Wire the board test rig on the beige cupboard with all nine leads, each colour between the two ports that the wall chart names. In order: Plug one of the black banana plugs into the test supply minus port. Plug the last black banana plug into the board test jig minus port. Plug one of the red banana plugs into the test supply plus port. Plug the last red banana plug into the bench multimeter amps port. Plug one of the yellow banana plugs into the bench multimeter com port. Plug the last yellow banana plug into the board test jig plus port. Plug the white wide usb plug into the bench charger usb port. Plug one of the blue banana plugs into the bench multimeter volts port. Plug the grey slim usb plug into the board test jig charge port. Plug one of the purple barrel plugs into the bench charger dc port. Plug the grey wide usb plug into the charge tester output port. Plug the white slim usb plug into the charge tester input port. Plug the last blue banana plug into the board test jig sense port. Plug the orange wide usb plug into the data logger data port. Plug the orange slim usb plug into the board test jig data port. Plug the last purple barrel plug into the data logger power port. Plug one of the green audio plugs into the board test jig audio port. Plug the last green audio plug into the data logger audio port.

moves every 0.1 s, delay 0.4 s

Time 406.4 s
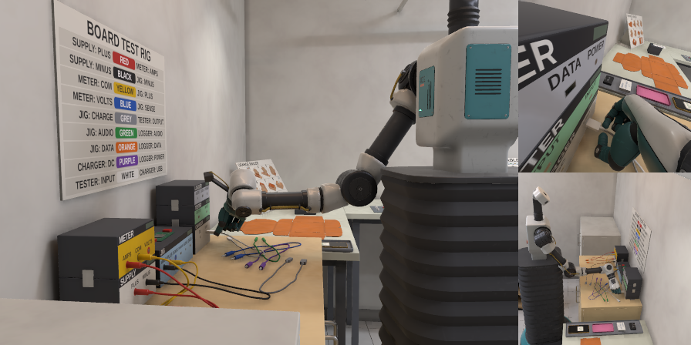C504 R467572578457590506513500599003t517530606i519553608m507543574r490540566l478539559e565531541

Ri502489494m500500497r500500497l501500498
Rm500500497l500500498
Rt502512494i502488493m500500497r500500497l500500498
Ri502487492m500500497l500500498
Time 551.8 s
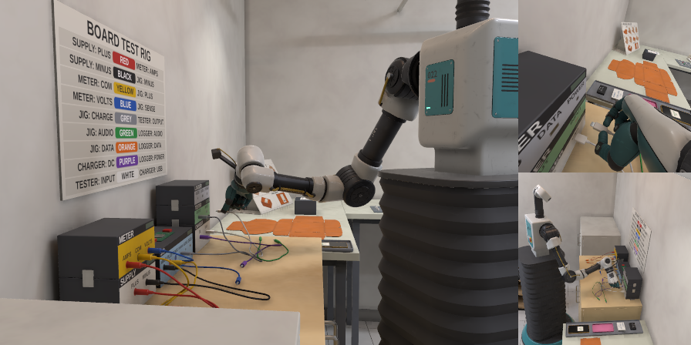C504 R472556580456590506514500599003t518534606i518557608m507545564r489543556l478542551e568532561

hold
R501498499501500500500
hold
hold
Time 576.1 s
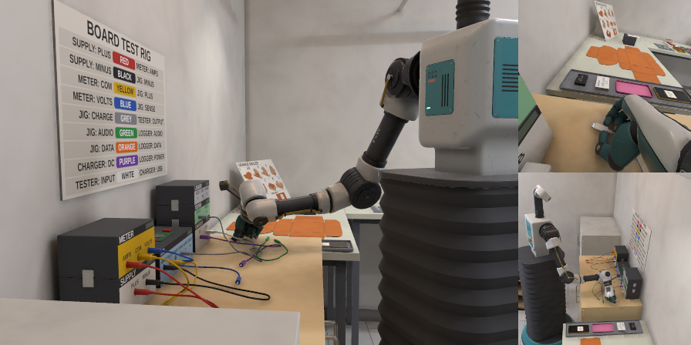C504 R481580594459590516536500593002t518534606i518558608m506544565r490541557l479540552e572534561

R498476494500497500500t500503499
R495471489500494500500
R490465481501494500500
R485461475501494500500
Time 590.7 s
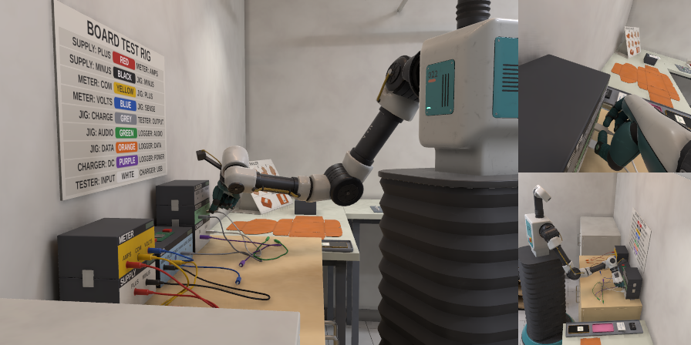C504 R463556582459591509514496599002t519534607i518557608m506545563r490543556l478542551e558531554

R496497499499500495500
R497498499500500502500
R497499499501500505500
hold
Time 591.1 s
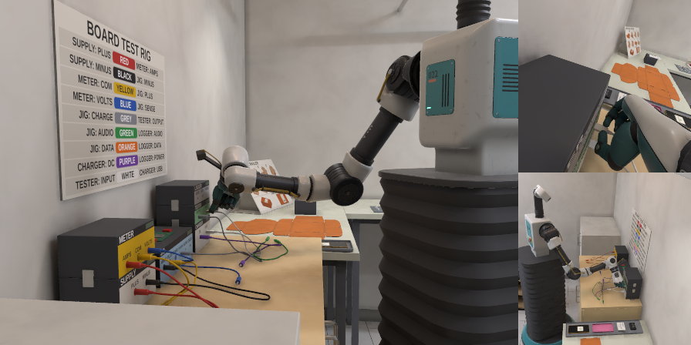C504 R463556582459591509514496599002t519534607i518557608m506545563r490543556l478542551e558530554

R497498499
hold
hold
R499497499t501511495i502490494
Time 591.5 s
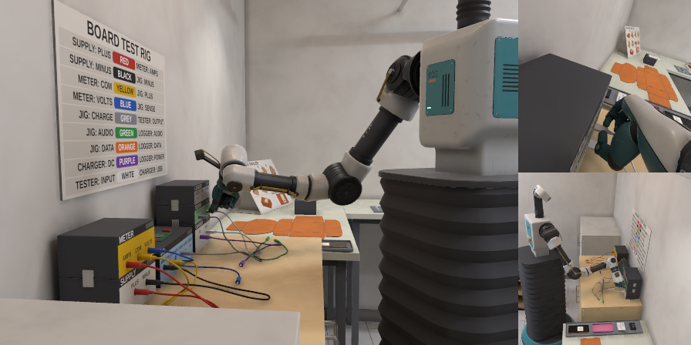C504 R463556582461592508514497599002t519534607i518557608m506545563r490543556l478542551e557530554

R501496500t500499500i500499500
Rt500498500i500502500
R501497499t500496500i499505500
Rt500493500i499509500m500499503r500499502l500499501
R502496498t499496500i499506500m500499507r500500504l501497503
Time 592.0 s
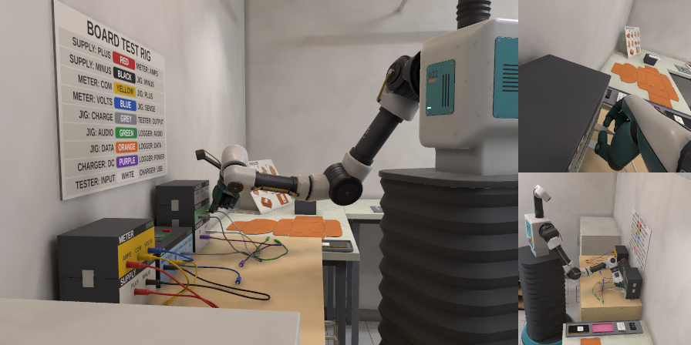C504 R463556582460591509514497599002t519534607i518557608m506545563r490543556l478542551e558530554

R503493499t499499500m500498507r500499504l500499503
R504489499m500500506r500498506l501498505
R508486498m500500505r500498505l501499504
R512484497r500499504l501499504
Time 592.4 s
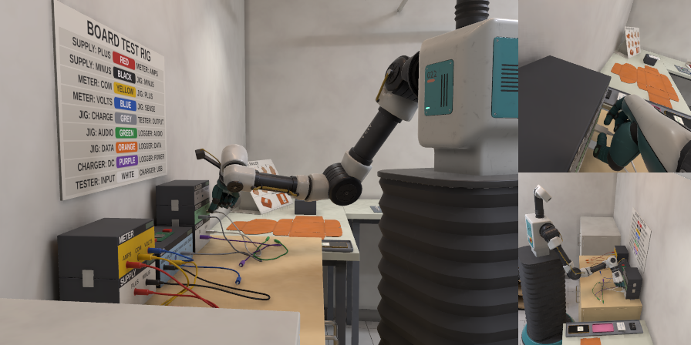C504 R463555582460591509514497599010t519529607i518563608m506544564r490542557l478542552e558530555

R519485496r500500502
R525486495r500500502l500500502
R527488488499500503500m500500501
R525488481499500506500
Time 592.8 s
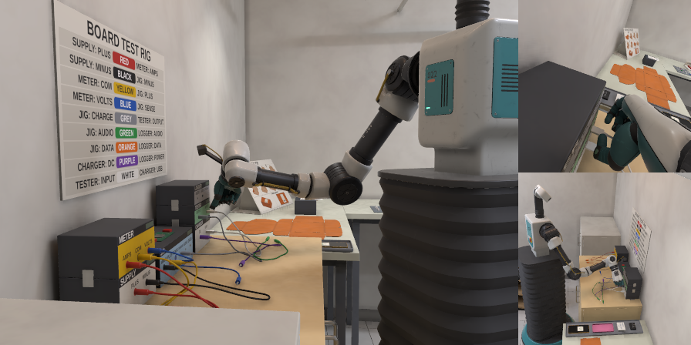C504 R465552581460591509514497599010t518529607i517565608m506543572r490540564l479539557e558530556

R527487472499500510500
R530485465500499512500
R534484461500499511500
R534484461500500507500
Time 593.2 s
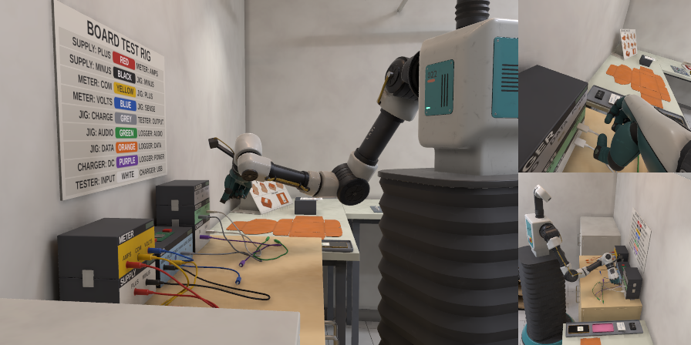C504 R474547579458590508514497599010t518529607i517565608m506543574r490540566l478539559e564531560

R530485465
R525487470500500501500
R518490478
R513493485
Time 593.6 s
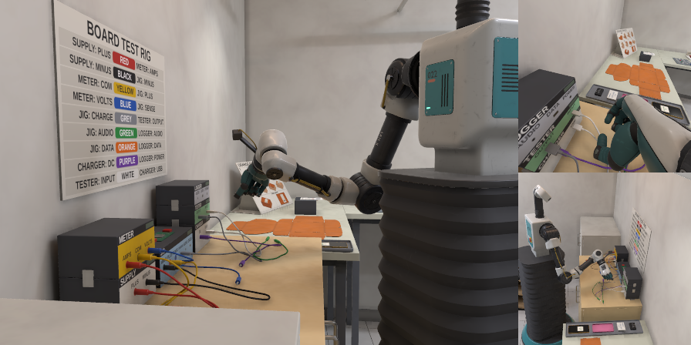C504 R485541566446584508513500599010t518529607i517565608m506543574r490540566l478539560e575537556

R507496492
hold
hold
hold
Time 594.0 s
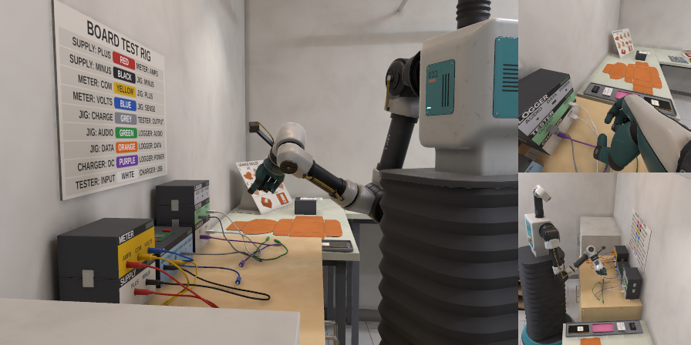C504 R494537556444583508513500599010t518529607i517565608m506543574r490540566l478539560e581542542

hold
R500499498
R499499497
R499499497
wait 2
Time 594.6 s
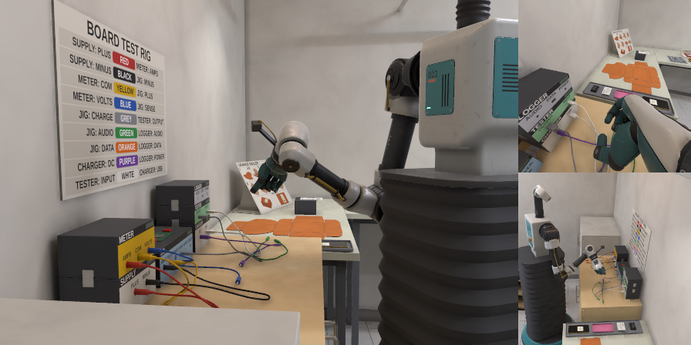C504 R495537555445583508513500599010t518529607i517565608m506543574r490540566l478539560e582543539

hold
B500500505
B500500519
B500500537
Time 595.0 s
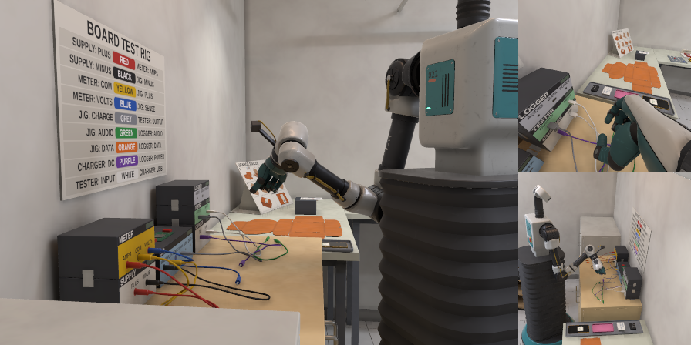C504 R494537555445583508513500599010t518529607i517565608m506543574r490540566l478539560e582543538

B500500552
B500500559
B500500557
B500500546
B500500529
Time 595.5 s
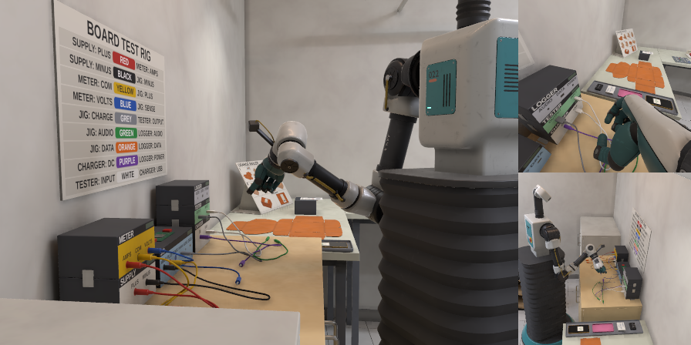C504 R491537549444583505508500600010t518529607i517565608m506543574r490540566l478539560e580543536

hold
hold
hold
hold
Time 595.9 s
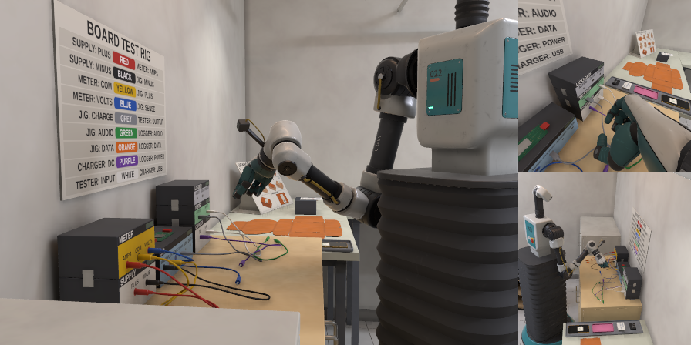C504 R482537529444583496493500600010t518529607i517565608m506543574r490540566l478539560e572543531

hold
hold
R501506493500494498500
R503514487501487496500
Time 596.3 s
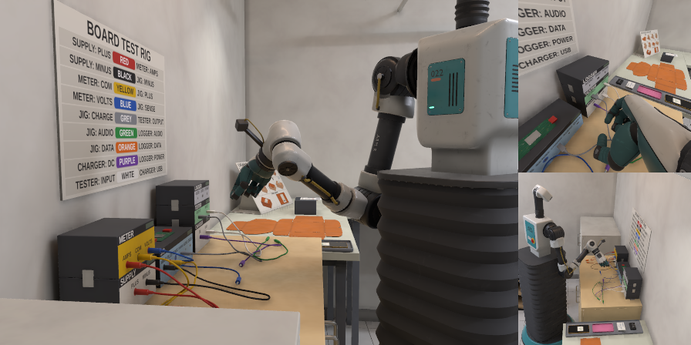C504 R482537526444583495491500600010t518529607i517565608m506543574r490540566l478539560e571543530

R504523481502480492500
R505528477503476490500
R504530476503472492500
R504530476502471495500
R504527478501470498500
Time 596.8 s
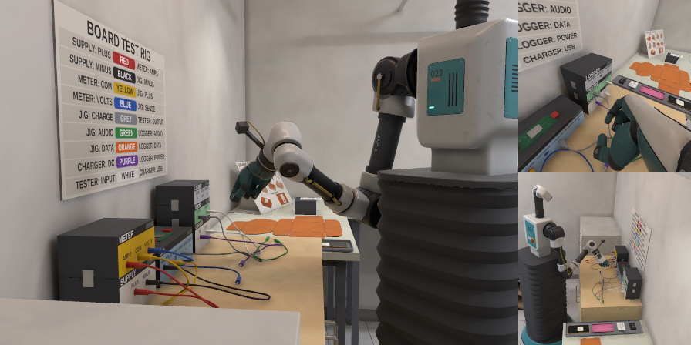C504 R482539524447584491484500599010t518529607i517565608m506543574r490540566l478539560e573543530

R504524480500470499500
R503521483500469500500
R502518484500470500500
R502517485500470500500
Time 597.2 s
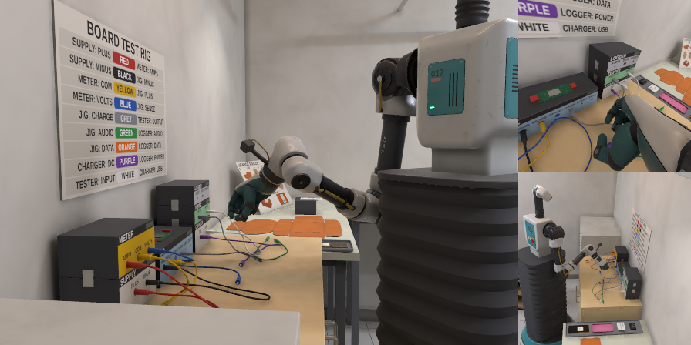C504 R484551516461590479452499588010t518529607i517565608m506543574r490540566l478539560e581544531

R501515486499470500500
R501515487499469501500
R501514488499470501500
R501514488500472500500
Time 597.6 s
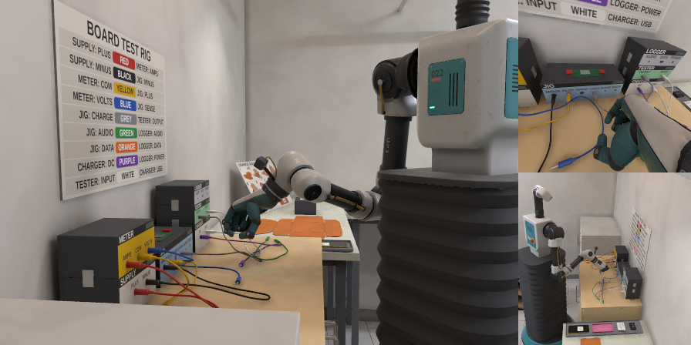C504 R485560509473590466422500562010t518529607i517565608m506543574r490540566l478539560e588542541

R501511488500476500500
R500509490500481500500
R500506493500487500500
R500503496500493500500
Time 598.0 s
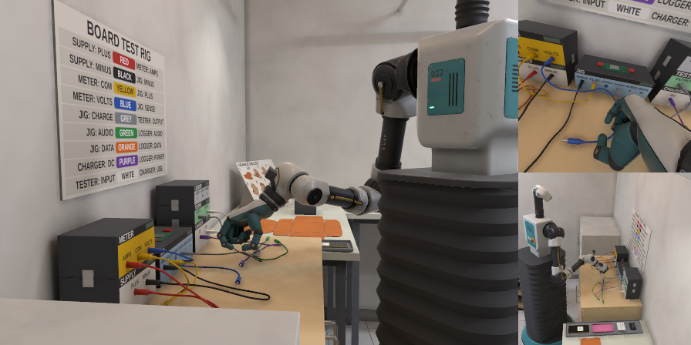C504 R486566504488590458404500528010t518529607i517565608m506543574r490540566l478539560e586538554

hold
hold
hold
hold
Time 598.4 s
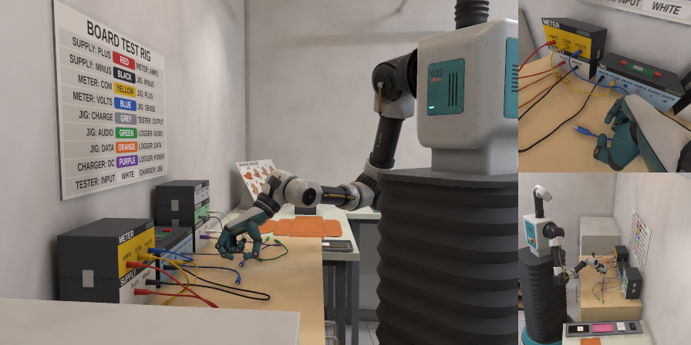C504 R487570500499590457400500502010t518529607i517565608m506543574r490540566l478539560e582535560

R500507490500502500500
R501514482500504500500
R501520475500506500500
R501520476500505500500
R500518483500504500500
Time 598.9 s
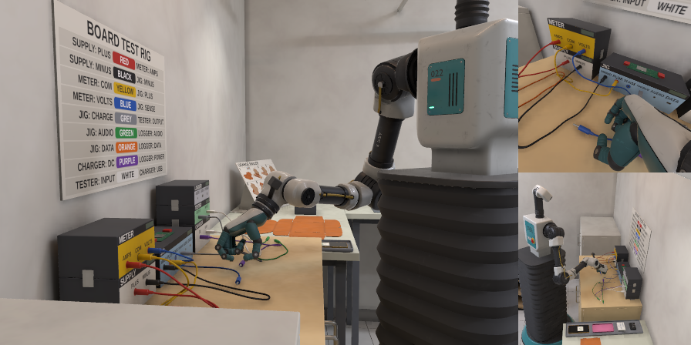C504 R487571500500590456400500500010t518529607i517565608m506543574r490540566l478539560e582535561

R500514491
R500507497
hold
hold
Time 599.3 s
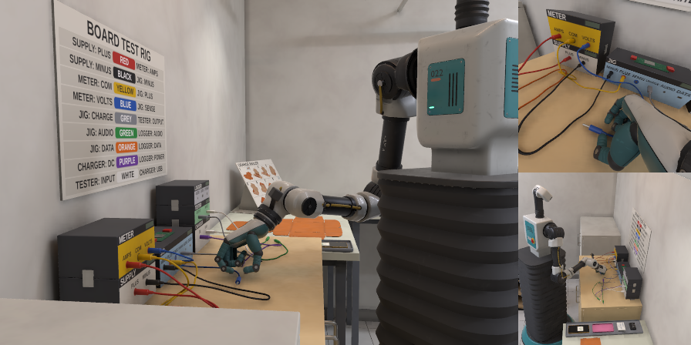C504 R487577492498590456400500505010t518529607i517565608m506543574r490540566l478539560e586541545

Rt499505500i500495500
hold
hold
Ri500495500
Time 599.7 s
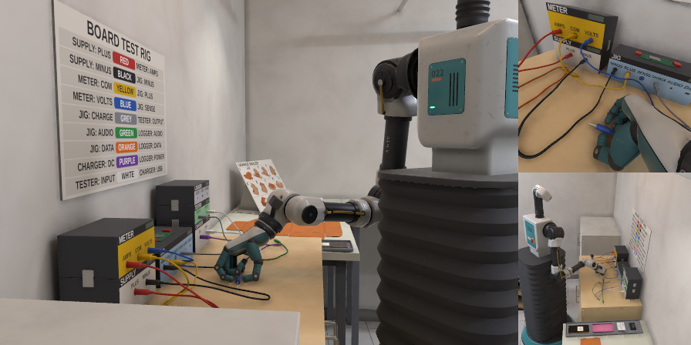C504 R487580490496590456400499507010t518529606i518564608m506543574r490540566l478539560e587542541

hold
Rt499502500i500495500
Rt499503500i500498500
Rt499500499i500499499
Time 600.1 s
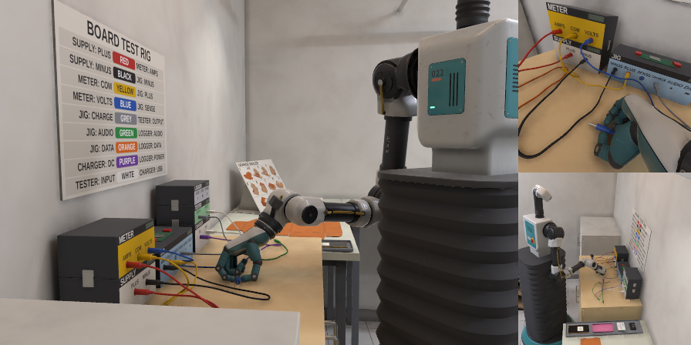C504 R487580490496590456400499507004t518533606i518560608m506543574r490540566l478539560e587542541

Rt500503498i501496498m500500498r500500498l501501498
Rt500507496i501492495m500500497r500500497
Ri501492496m500500497l501500497
Rt500508497i501492497m500500497r500500497l501500498
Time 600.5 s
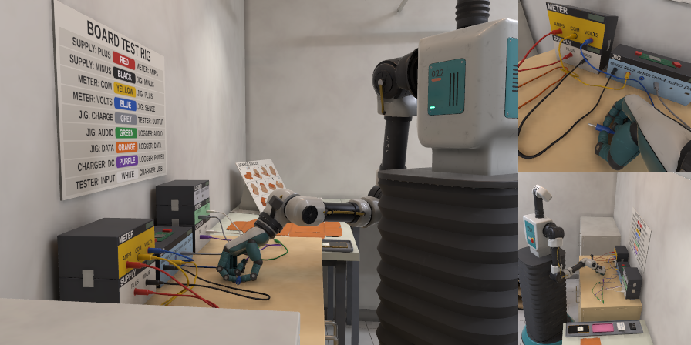C504 R487580490496590456400499507001t518534606i518557608m507543574r490540566l478539560e587542541

Rm500500497r500500497l500500498
Rm500500497l500500498
Rm500500497r500500497l500500498
hold
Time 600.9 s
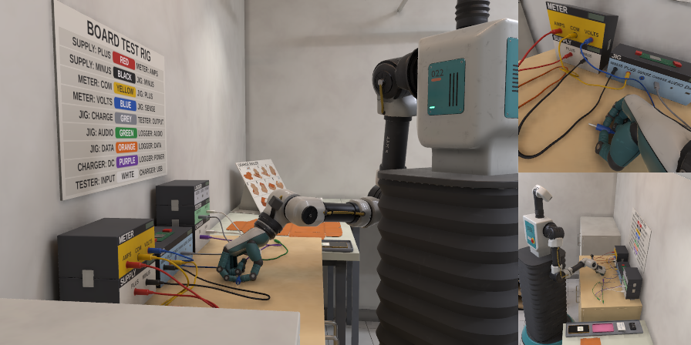C504 R487581490496590456400500507000t518535605i519556606m507543572r490540563l479540557e587542541

R501500499m500500497r500501497l500501498
R501497499
R501493499m500500497r500501498l500501498
R501489499t501507497i502493497m500501498r500501498l500501498
R501486500t501504498i501496498m500501498
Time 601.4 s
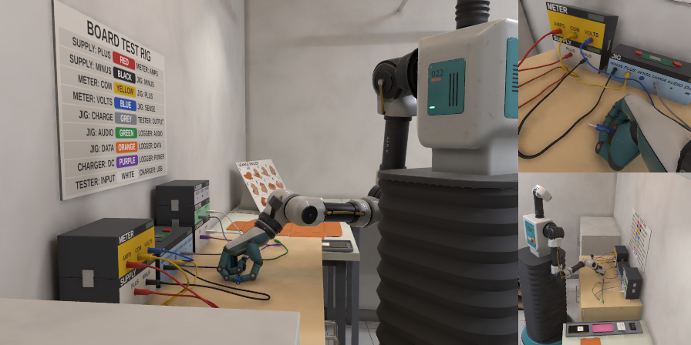C504 R487581490496590456400499507000t518535605i519555607m507543567r490540560l479540554e587542541

R500483500t501503498i501497498m500501499r500501499
R499480503500503500500
R497478510500509500500i500497498
R495480516501517500500t500503499
